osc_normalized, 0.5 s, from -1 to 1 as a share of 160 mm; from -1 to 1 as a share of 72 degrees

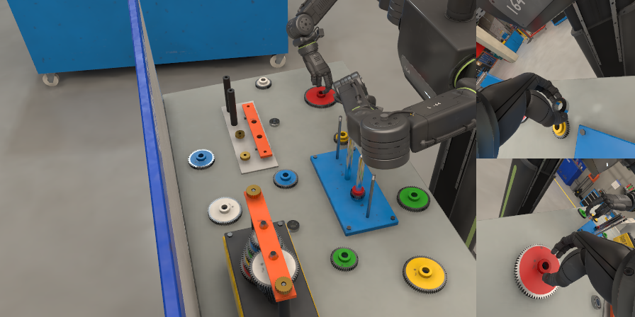R 286 -293 49, 0 0 -100, -33 94 0, 39, tips 13 14 104, 20 65 105, 5 66 105, -8 34 56, -18 33 51. L 246 -37 93, 0 0 -100, 72 70 0, 26, tips 13 -18 105, 20 -56 105, 5 -56 105, -8 -34 49, -18 -34 44. Base. Camera 756 980 1047, -10 -71 -70, -97 21 -8

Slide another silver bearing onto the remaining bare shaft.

[0.000, 0.000, 0.000, 0.000, 0.000, 0.000, 0.02, 0.000, 0.000, 0.000, 0.000, 0.000, 0.000, 0.000, 0.000, 0.000, 0.000, 0.000, 0.000, 0.000, 0.000, 0.000, 0.335, 0.435, 0.436, 0.001, -0.003, 0.128, 0.73, 0.000, 0.000, 0.000, 0.000, 0.000, 0.000, 0.000, 0.000, 0.000, 0.001, -0.011, -0.012, -0.001, -0.002, -0.006, 0.000, 0.000, 0.000]
